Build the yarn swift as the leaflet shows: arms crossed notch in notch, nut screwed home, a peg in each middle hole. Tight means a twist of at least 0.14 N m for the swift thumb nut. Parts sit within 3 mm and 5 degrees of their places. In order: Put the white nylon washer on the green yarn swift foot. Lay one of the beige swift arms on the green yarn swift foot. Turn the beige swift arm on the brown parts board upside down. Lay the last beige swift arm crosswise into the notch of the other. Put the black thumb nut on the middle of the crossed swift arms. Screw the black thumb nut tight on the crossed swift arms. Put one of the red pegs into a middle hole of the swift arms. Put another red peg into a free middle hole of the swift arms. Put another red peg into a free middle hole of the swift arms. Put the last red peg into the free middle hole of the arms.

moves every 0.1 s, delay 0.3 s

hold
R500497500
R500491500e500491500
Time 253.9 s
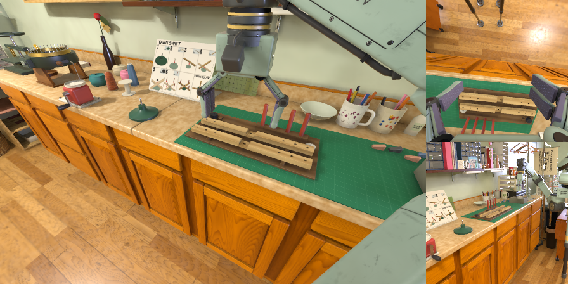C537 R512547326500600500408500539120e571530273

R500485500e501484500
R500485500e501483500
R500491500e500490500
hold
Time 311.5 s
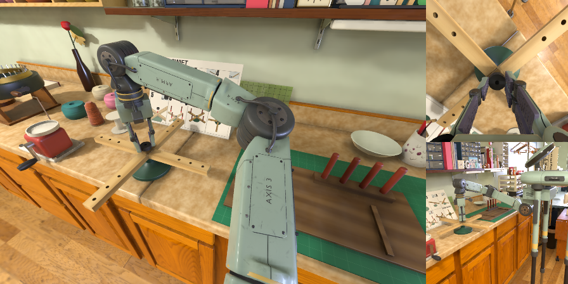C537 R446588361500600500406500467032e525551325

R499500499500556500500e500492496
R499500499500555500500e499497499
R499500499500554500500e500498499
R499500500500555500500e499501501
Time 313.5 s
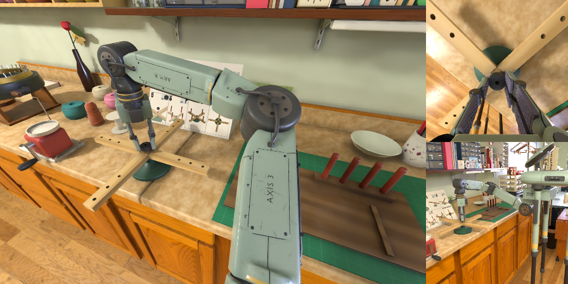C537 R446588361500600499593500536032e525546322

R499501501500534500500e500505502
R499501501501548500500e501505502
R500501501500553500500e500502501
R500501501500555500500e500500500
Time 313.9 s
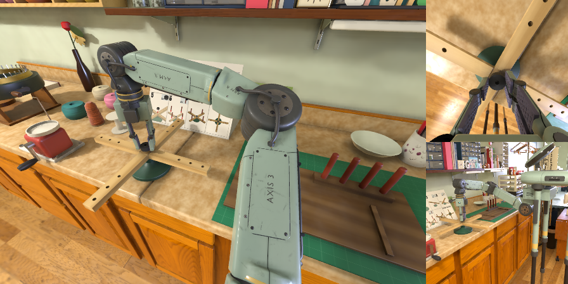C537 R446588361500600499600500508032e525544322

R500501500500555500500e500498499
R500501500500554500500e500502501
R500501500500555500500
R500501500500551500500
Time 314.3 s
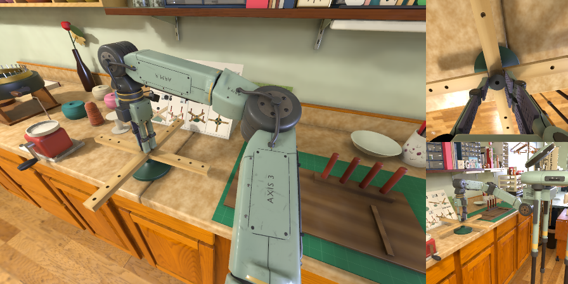C537 R446588361500600500576500435032e525545322

R500501500500532500500
hold
hold
R500501500500500500500
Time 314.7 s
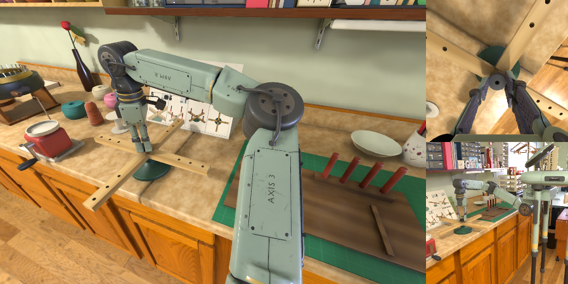C537 R446588361499600500506500400031e526543321

hold
R500501500500500499514
R500501500500500499510
R499501500500495500500
R500500500500475500500e500510506
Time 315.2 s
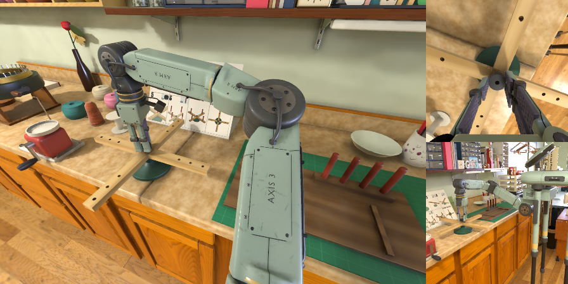C537 R446588361499600500496500400032e526542320

R500500500499454500500
R500501501500445500500
R500500500500444500500
R499500499500442500500
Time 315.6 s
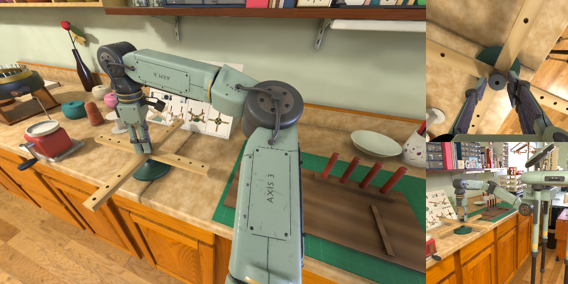C537 R446589361500600500512500401042e525544322

R499500500500443500500
R500500500500443500500
R500500500500442500500e498515506
R500500500500443500500e499509503
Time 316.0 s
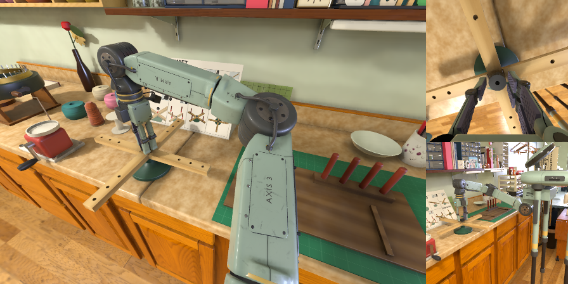C537 R446589361500600500576500435042e525550324

R500500500500443500500e501499499
R500500500500443500500
R500500499499442500500e500499500
R500501500499442500500e500497499
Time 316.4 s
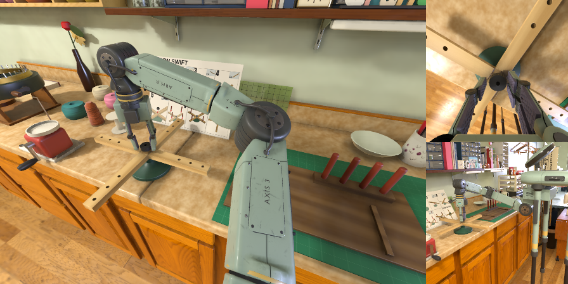C537 R445589361500600500599500516042e524555326

R501500500500443500500
R500500500500442500500e501500499
R500500500500443500500e500497499
R501499500500444500500
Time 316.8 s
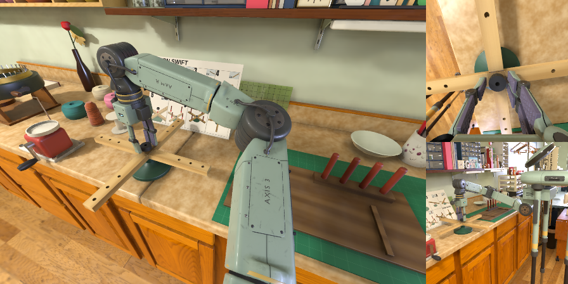C537 R446589361500600499543500590042e524554326

R500500500499443501500e500502501
R500501500499443500500e501498499
R501500500500444500500
R500500500500443500500e501499499
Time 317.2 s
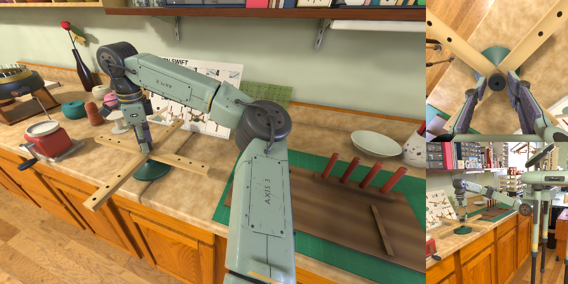C537 R446589361500600500458500591042e524555326

R500500501500442500500e500497499
R500499501500442500500
R500500500500442501500e500499500
R500501500500443500500
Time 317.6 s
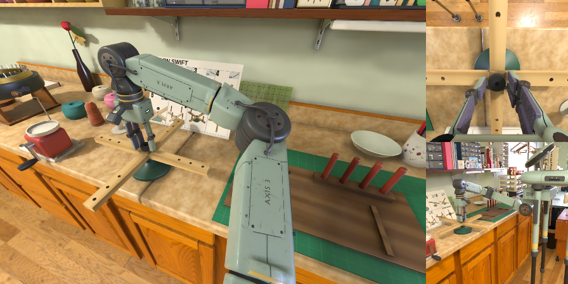C537 R446589361500600499404500527042e524555326

R500499500500446500500e499502501
R499500500500466500500
R500500500500488500500
R500500500
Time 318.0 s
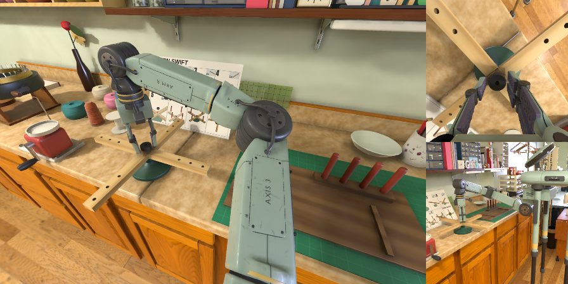C537 R446589361500600500417500444042e525555326

hold
R500500500500500500489
hold
R501500500500504500500
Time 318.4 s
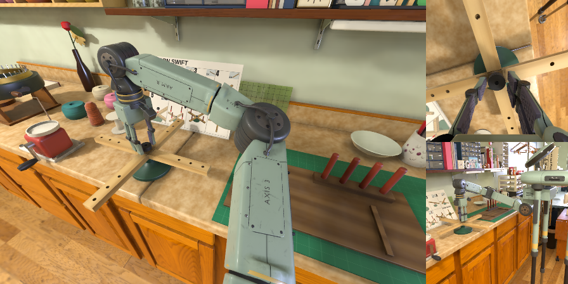C537 R446589361500600500438500422042e524556327

R501500501500524500500
R500500500500546500500
R500500500500556500500
R500500500500557500500
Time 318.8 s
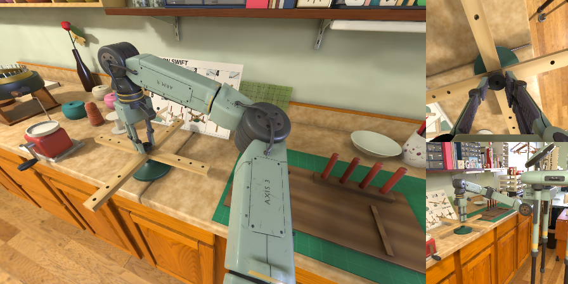C537 R446589361500600500433500426033e524555327

R500500500500557499500
R500500500500557500500
R500500500501558500500
R499500500501557500500
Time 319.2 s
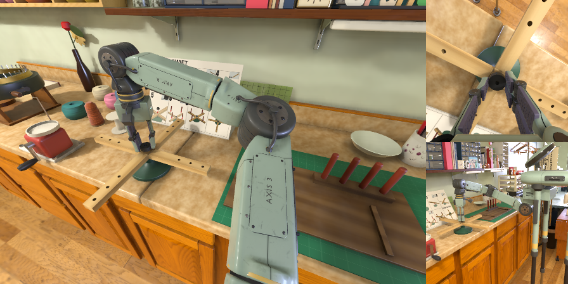C537 R446589361500600500401500489032e525551325

R499500500500557500500e499497498
R499500500500557500500
R499500500500557500500e500502501
R499500500500558500500
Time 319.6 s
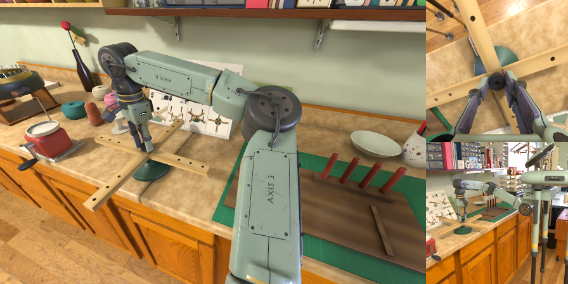C537 R446589361500600500435500576032e525545322

R499500500500558500500e500502501
R499500500501557500500e500502501
R499500500500557500500e500501500
R500500500500558500500e501501500
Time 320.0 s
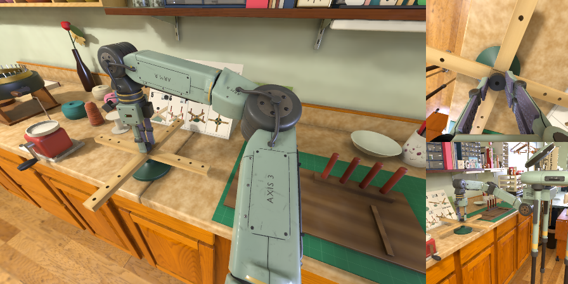C537 R446589361500600499516500599032e525545322

R500500500500557500500
R500500500500557500500e500501501
R500500500500558500500
R499500500500558500500e499502501
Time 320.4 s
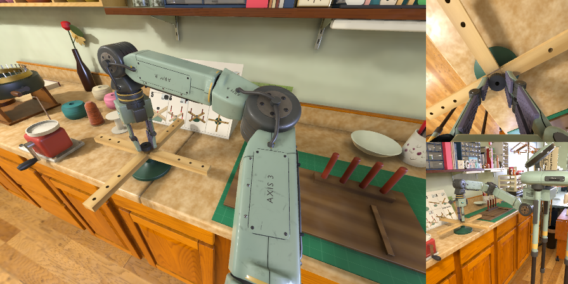C537 R446589361500600500585500552032e525545322

R499500500500557499500e499502501
R499500500500558500500e499502501
R499500500500557500500e500500500
R499500500500557500500
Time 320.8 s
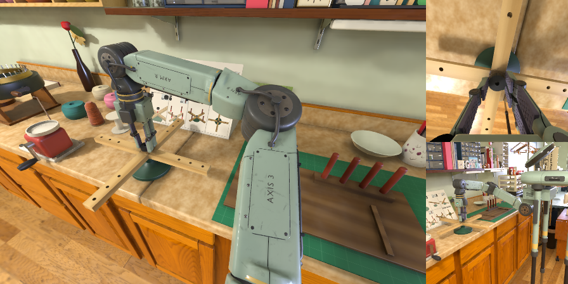C537 R446589361500600500595500468032e525545322

R499500500500558500500e500499500
R499500500500554500500
R499500500500534500500e500499499
R499500500500512500500
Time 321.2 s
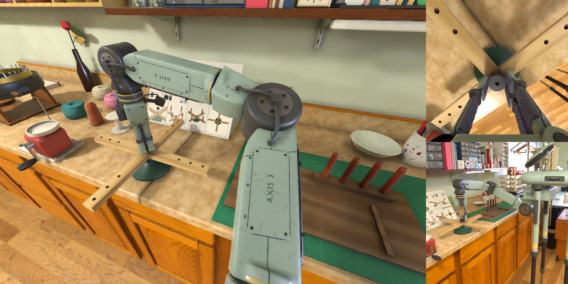C537 R446589361500600500538500408032e525544322

hold
hold
R498500501501499501510
R498500501501495501500
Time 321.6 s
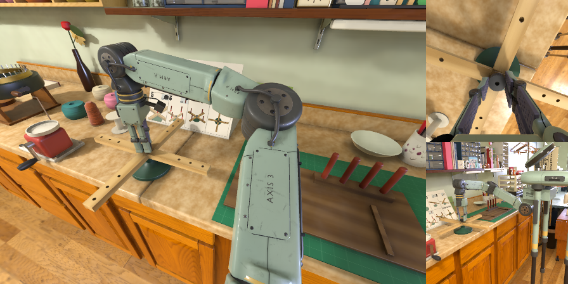C537 R446589361501600499497499400032e525544321

R498500501500476500500
R499500500500455500500
R500500500500445500500
R500500500500443500500
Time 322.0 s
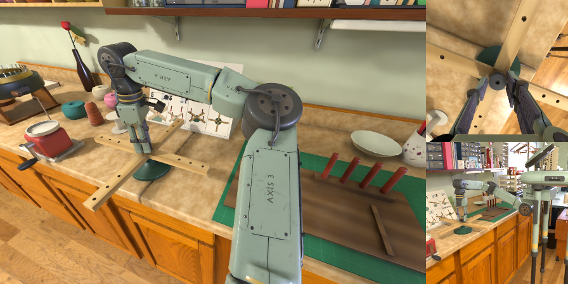C537 R446589361500600500505500400041e525544322

R500500500500443500500
R500500500500443500500e499514506
R500500500500443500500
R499501500500443500500
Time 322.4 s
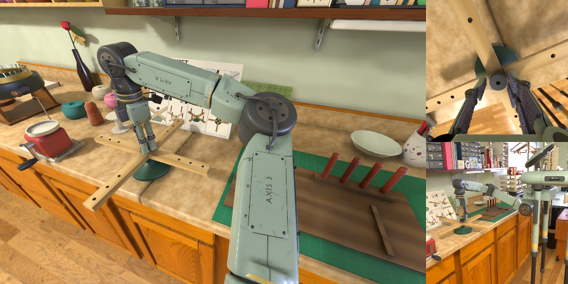C537 R445589361500600500577500436042e525549324

R500501500500443500500e500503501
R500500499500444500500
R500499499501443500500
R500500500501443500500e502496498
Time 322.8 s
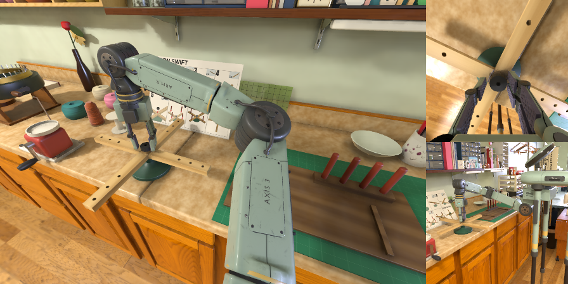C537 R445589361500600500598500517042e524555326

R500500500500442500500
R501500500500444499500
R500501500500443500500e501498499
R500500500500442500500
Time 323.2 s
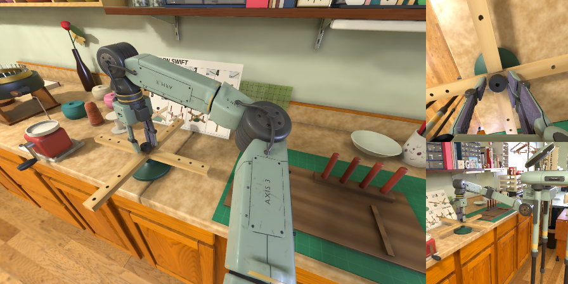C537 R445589361500600501551500586042e525555326

R501499500500442500500
R500500500500442500500e500497499
R500501500500444500500
R501499500500443499500e498501501
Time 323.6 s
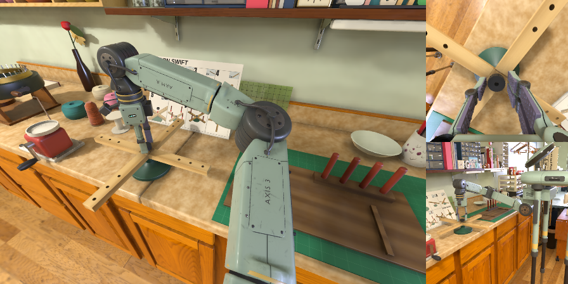C537 R445589361500600500467500594042e525555326

R500500501500443500500e500496499
R500500501500444500500
R501500500500443500500
R500501500500442500500e500498499
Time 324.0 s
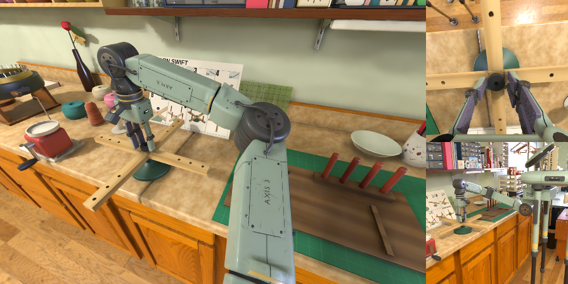C537 R445589361500600500407500536042e524555327

R500500500500443500500
R500499500501448500500
R499500500500468500500
R500501500500488500500
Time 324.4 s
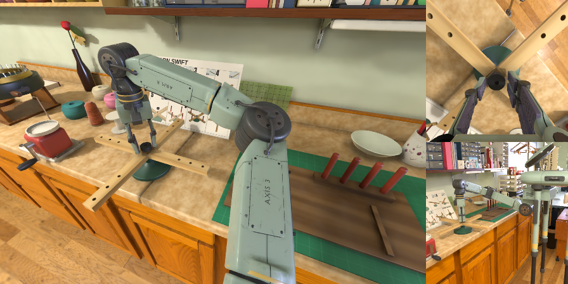C537 R446589361500600500413500451042e524555326

R500500500
hold
R500500500500501500489
hold
